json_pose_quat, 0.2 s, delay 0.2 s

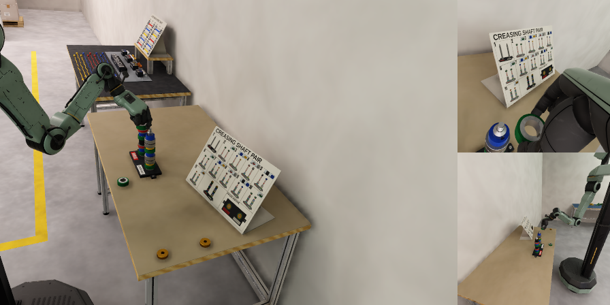R 494 363 275, 19 22 -96, 74 -67 0, 26, tips 19 25 149, 19 86 150, 8 54 76, -13 52 67. Base. Camera 499 -972 947, 25 82 -51, 97 -22 13
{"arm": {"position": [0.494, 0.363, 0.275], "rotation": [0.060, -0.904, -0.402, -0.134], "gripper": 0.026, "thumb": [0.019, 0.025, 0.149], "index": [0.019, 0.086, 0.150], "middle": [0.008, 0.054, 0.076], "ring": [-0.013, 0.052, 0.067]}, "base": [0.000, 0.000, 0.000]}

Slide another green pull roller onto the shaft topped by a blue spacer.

{"arm": {"position": [0.524, 0.392, 0.262], "rotation": [0.062, -0.907, -0.394, -0.137], "gripper": 0.011, "thumb": [0.021, 0.048, 0.144], "index": [0.023, 0.063, 0.144]}}
